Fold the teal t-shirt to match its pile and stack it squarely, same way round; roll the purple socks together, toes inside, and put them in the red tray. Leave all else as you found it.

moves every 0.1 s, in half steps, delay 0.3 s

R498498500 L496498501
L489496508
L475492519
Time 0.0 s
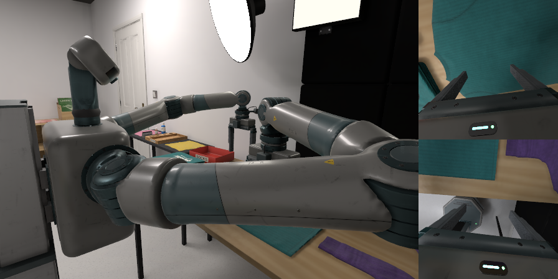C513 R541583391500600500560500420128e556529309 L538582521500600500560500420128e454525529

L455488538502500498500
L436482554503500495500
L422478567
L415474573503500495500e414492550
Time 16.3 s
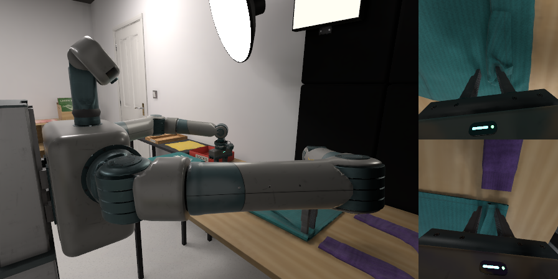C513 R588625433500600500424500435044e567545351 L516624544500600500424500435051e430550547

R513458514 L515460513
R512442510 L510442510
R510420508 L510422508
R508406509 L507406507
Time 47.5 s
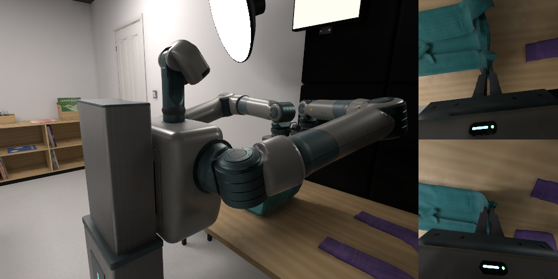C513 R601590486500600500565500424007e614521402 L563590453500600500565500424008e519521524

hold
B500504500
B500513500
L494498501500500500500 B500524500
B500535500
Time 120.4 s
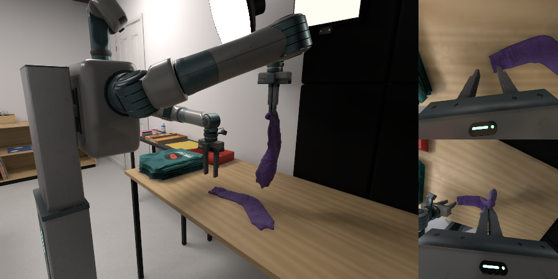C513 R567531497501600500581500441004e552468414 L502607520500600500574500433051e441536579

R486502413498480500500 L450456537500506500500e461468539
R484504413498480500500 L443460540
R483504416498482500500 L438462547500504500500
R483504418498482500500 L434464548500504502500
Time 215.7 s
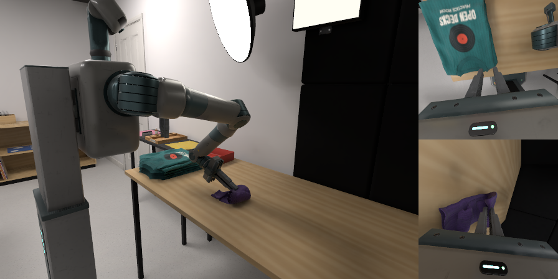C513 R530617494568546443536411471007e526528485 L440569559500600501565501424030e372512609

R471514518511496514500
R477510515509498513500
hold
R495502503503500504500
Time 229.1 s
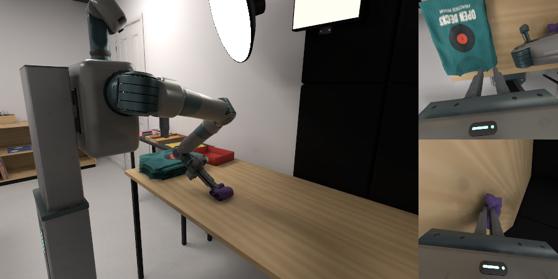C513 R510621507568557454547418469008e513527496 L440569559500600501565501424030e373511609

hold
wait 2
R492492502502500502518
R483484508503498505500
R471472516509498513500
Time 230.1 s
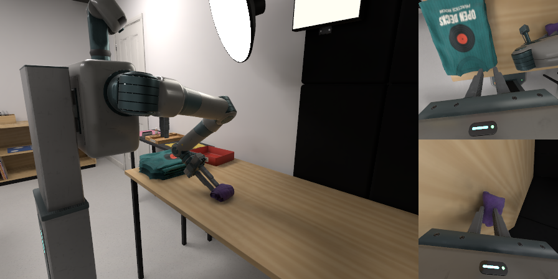C513 R507619508566561457551421467026e513525496 L440569559500600501565501424030e373511609

R498460498525502540500
R505462495527502539500
R514464489526504538500
R523468481528508537500
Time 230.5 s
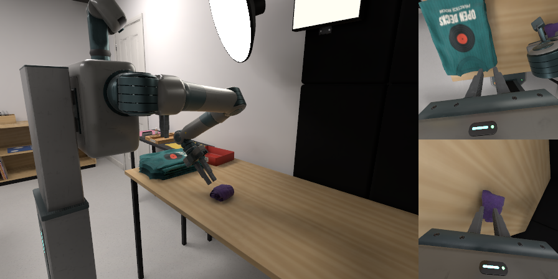C513 R504613510553577465565436458026e522516491 L440569559500600501565500424030e373511609

R530472477528510537500
R536474474528512537500
R537474472528512535500
R537474472528512535500
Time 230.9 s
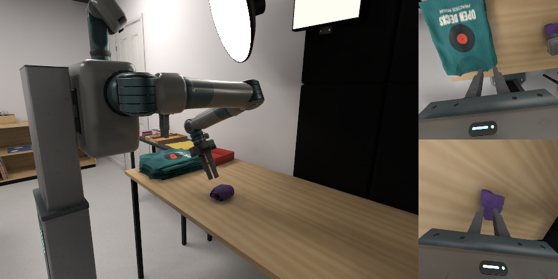C513 R506607509534591477575459448026e537509475 L440569559500600501565500424030e372511609

R536474474528512535500
R530476477523510530500
R525482481519508525500
R514488489
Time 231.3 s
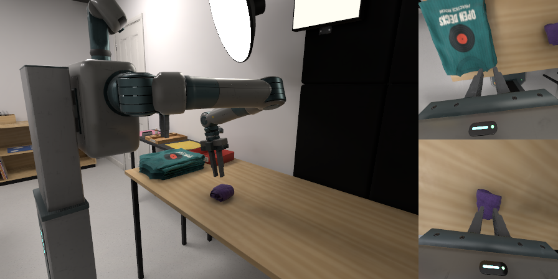C513 R512603505514599490577483438026e550506452 L440569559500600501565500424030e372512609

hold
R502496498
hold
hold
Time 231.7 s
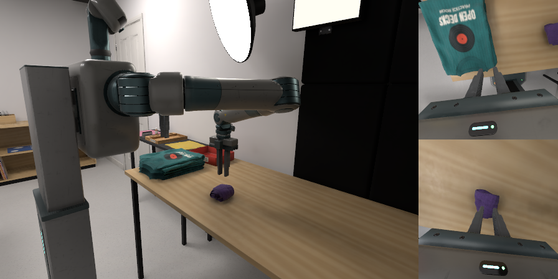C513 R516601502500600500575500434026e556507433 L440569559500600501565501424030e372512609

hold
R513496483500502500540 L511502485502498500540
R527494464500502500540 L525506474502498498540
R549490439500504500540 L546514458504496497540
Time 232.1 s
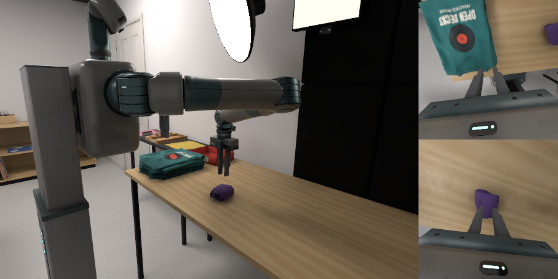C513 R516600502500600500575500434026e556507432 L440569559500600501565501424030e372512609

R565488419500506500540e512488398 L562518444505494495540
R576486405500506500540e508482382 L572522434507492494532
R579486400500506500540 L575522429507492494500
R579486400500506500540 L575522429505492495500
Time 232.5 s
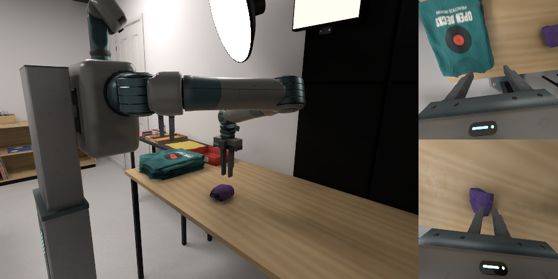C513 R521600496500600500574500433026e557506426 L444571555501600502566501425104e378512609

R579486400500506500540 L575524429505492493500
R579486400500506500531 L576524431505490493500
R579486400498506500500 L576524431507492493500
R579486400498506500500 L576524431507492493500
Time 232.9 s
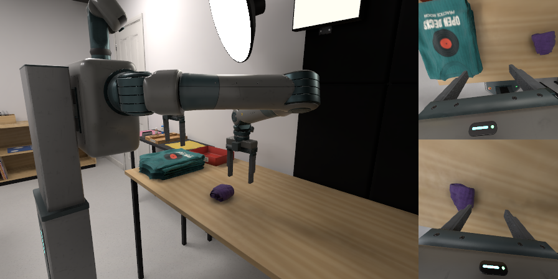C513 R535598481500600501572500431108e558504406 L457575544503600506570502429122e398515605

R578484402498506500500e473492399 L576524431507492493500
R576484405500506498500e471494408 L576526431505492493500
R570486412500506498500e471496418 L576532431505492493500
R558488427 L578544431505490493500e594524432
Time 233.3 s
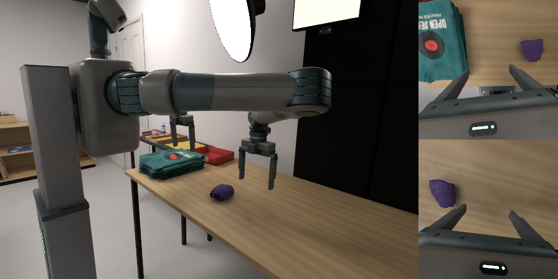C513 R548596465499600500570501428128e555503385 L470579533506599509573502432122e417519598

R547490441 L580554431507490493500e591530426
R537490452500504500500 L579560429507490493500
R533492454 L579564429507492493500
R532492457 L579566429507492493500
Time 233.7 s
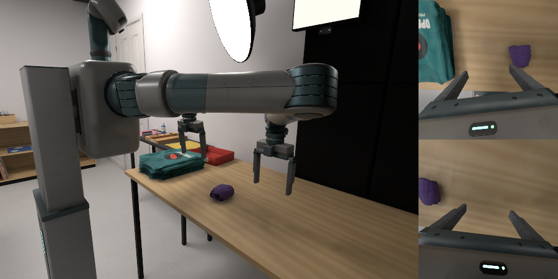C513 R560594451500600501568501426128e550503370 L483585522509599513577502436122e433524589

R532492457498502498500 L579566429507492493500
R532492459498502498500 L579564429505492493500
R532492459498504498500 L578562431505492493500
R528492466 L565554440505494493500
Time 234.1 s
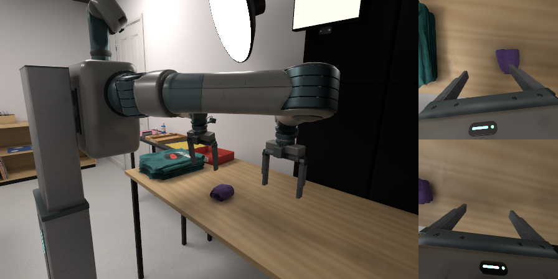C513 R566593443499600501566501425128e547503364 L496595511511598517580502440122e447530575

R521494471 L552542453505494493500e536522435
R511494483 L531526471e522512459
hold
R500496498 L503504495
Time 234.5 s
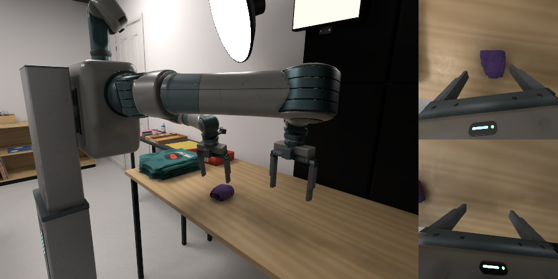C513 R571592437500600500565500424128e545503359 L509606500513597521583501444122e457536561

hold
hold
hold
hold
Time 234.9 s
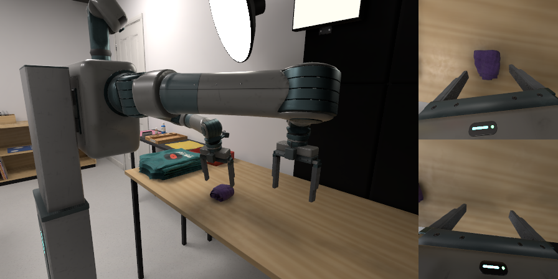C513 R572592436500600500565500424128e545503358 L512608497514597522584500445122e460538556

hold
R495496503 L496496501
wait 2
L496498501
hold
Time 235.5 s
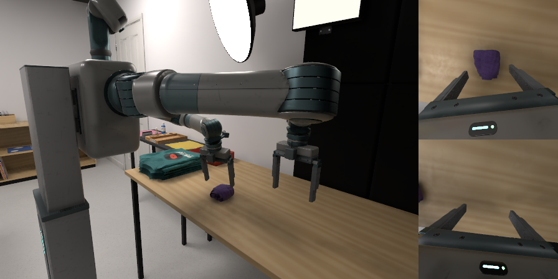C513 R572592436500600500565500424128e545503358 L512608497514597522584500445122e460538556

hold
L499508504
L502518508
L506532511
L509542514
L510548516
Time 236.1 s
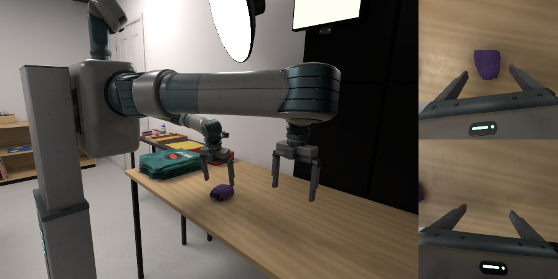C513 R572591436500600500565500424128e545503358 L512609497514597522584500445122e460538556

L510552518
L510554516
L509554514e491522498
L504546511
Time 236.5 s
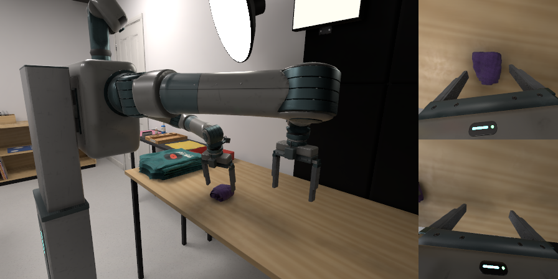C513 R572592436500600500565500424128e545503358 L513616500514597522584500445122e458541556

L504536509
hold
L498510502
hold
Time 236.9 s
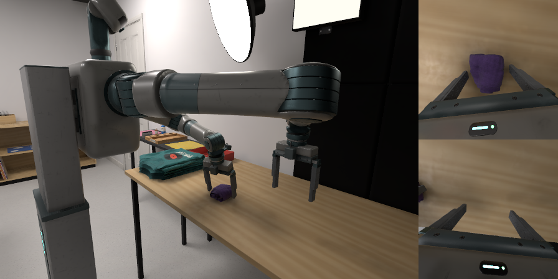C513 R572592436500600500565500424128e545503358 L515624502514597522584500445122e457545556

hold
L498498500
hold
L498498500500500500497
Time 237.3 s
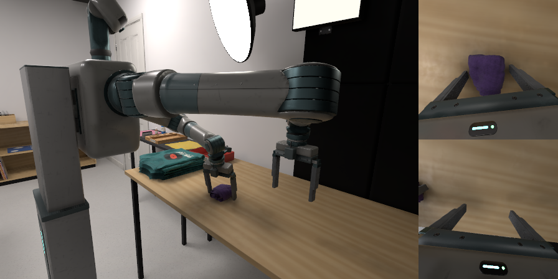C513 R572592436500600500565500424128e545503358 L515626503514597522584500445122e456547555

L498498500500500500496
hold
L498498500500500500497
hold
L498498500500500498497
hold
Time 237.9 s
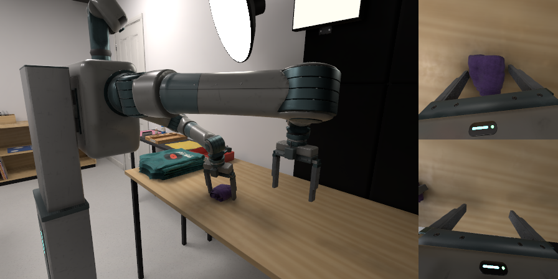C513 R572592436500600500565500424128e545503358 L515626503514597522584500445118e456547555

L496498501500500500497
hold
L496498501500500500497
hold
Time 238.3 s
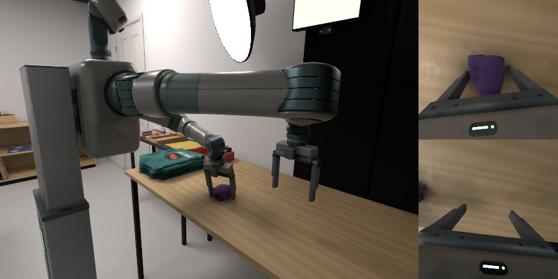C513 R572592436500600500565500424128e545503358 L516626503514597522584500445112e456547556

L498498500500500500497
hold
L498498500500500500497
hold
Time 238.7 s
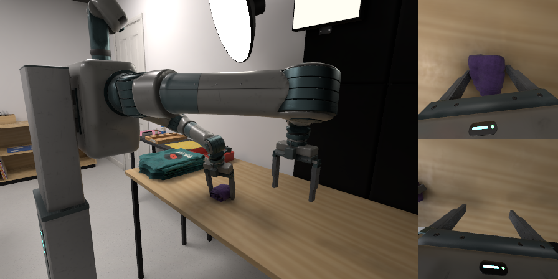C513 R572592436500600500565500424128e545503358 L515626503514597522584500445106e456547556

L498498498500500498497
hold
L498498500500500500497
hold
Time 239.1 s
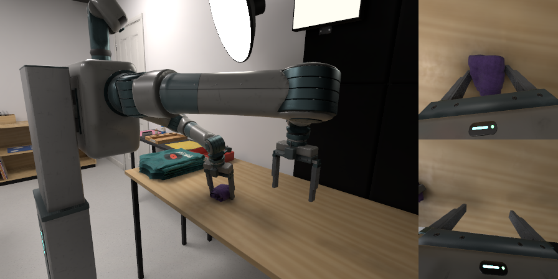C513 R572592436500600500565500424128e545503358 L515626503514597522584500445100e456547556

L498498500500500500497
hold
L496498499500500500497
L496498501
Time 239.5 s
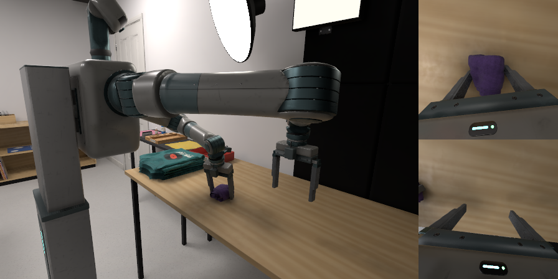C513 R572591436500600500565500424128e545503358 L515627503514597522584500445094e456547556

L496498501500500500497
L498498500
L498498500500500500497
hold
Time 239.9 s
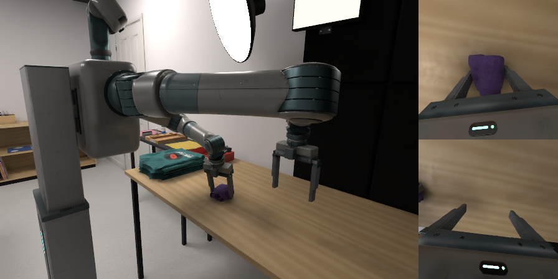C513 R572592436500600500565500424128e545503358 L515626503514597522584500445088e456547556

L498498500500500500497
hold
L498498500500500498497
hold
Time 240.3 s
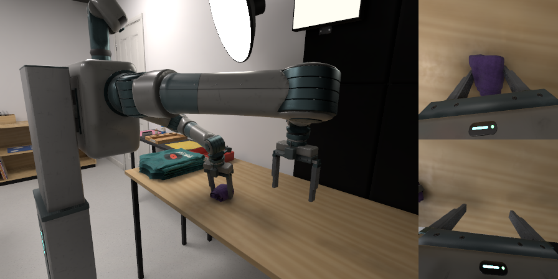C513 R572592436500600500565500424128e545503358 L515627503514597522584500445082e456547556

L496498501500500500497
hold
L498498500500500500497
hold
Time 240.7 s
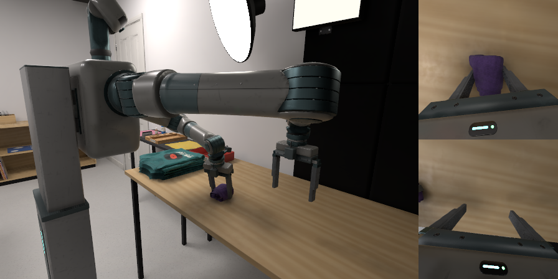C513 R572592436500600500565500424128e545503358 L515626503515597522584500445076e456547556

L498498498500500500497
hold
L498498498500500500497
L498498500
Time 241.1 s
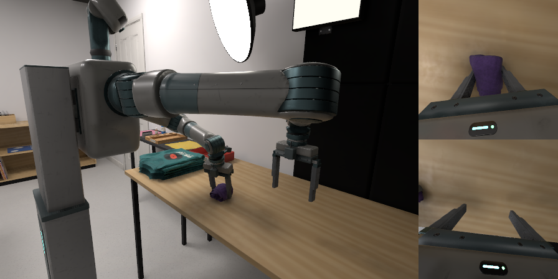C513 R572592436500600500565500424128e545503358 L515626503514597522584500445070e456547556

L498498500500500500497
hold
L496498501500500500497
hold
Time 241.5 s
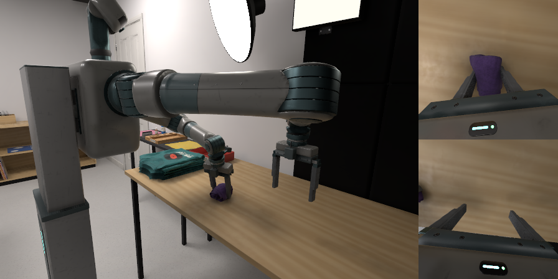C513 R572592436500600500565500424128e545503358 L515626503514597522584500445064e456547556

L498498500500500498497
L498498500
L498498500500500500497
hold
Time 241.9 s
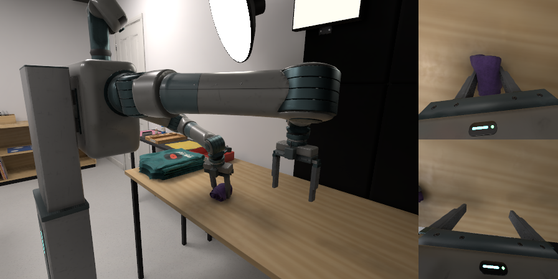C513 R572592436500600500565500424128e545503358 L515626503514597522584500445059e456547556

L498498500500500500497
hold
L498498500500500500497
hold
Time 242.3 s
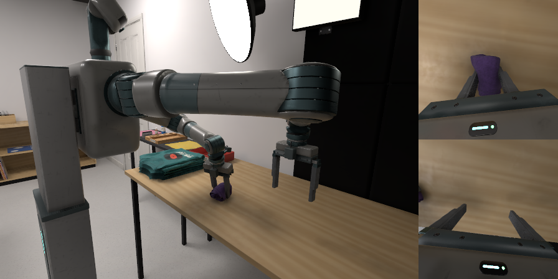C513 R572591436500600500565500424128e545503358 L515626503514597522584500445053e456547556

L498498500500500500497
hold
L498498500500500498497
hold
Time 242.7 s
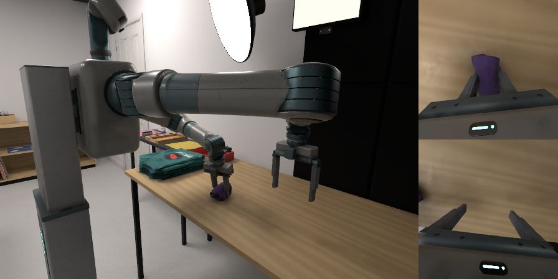C513 R572592436500600500565500424128e545503358 L515626503514597522584500445048e456547556

L496500501500500500497
hold
L496500501500500500497
hold
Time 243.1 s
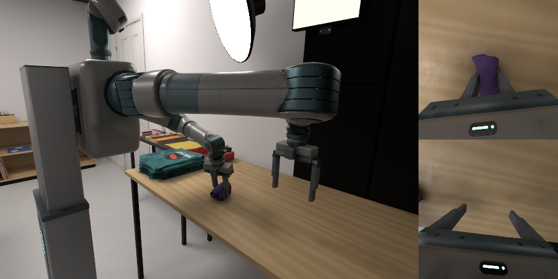C513 R572592436500600500565500424128e545503358 L516626503515597522584500445042e456547556

L498498500500500500497
L498488498
L498476498500500500497
L498456498
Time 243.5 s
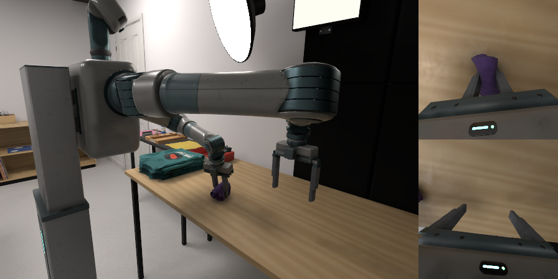C513 R572592436500600500565500424128e545503358 L515626503514597522584500445037e456547556

L498438500500500500497e512464508
L501426506
L502422512
L506424519
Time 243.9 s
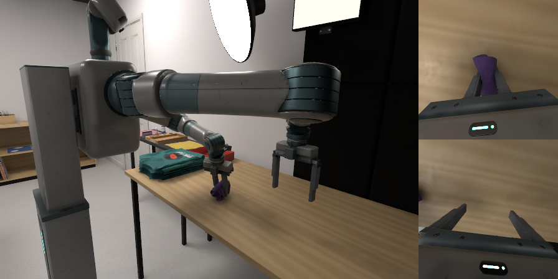C513 R572592436500600500565500424128e545503358 L515623502514597522584500445033e456546556

L508426529
L509428533
L510428537e499450525
L511436545500502500500
